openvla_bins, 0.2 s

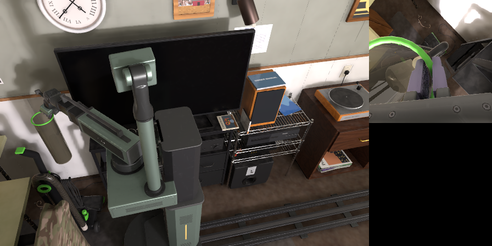R -767 -54 1509, -46 46 75, 40 -65 65, 10. Base. Camera 2133, 0 -70 -71

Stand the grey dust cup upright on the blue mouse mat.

128 128 128 128 128 128 0 97 129 135
